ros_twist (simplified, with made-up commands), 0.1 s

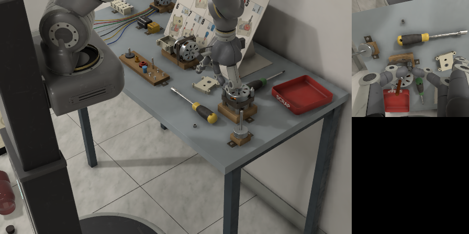R 505 -7 99, 0 0 -100, 4 100 0, 7, tips 0 -18 158, 30 112 168, 0 13 160, -30 112 167. Camera -217 -1133 1046, 34 70 -62, 88 -47 -4

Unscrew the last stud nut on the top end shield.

twist: {linear: {x: 0.002, y: -0.004, z: 0.000}, angular: {x: 0.01, y: 0.01, z: -2.16}}
gripper: {position: 0.009}
thumb: {thumb_x: 0.000, thumb_y: 0.000, thumb_z: 0.000}
index: {index_x: 0.000, index_y: 0.000, index_z: 0.000}
middle: {middle_x: 0.000, middle_y: 0.000, middle_z: 0.000}
ring: {ring_x: 0.000, ring_y: 0.000, ring_z: 0.000}
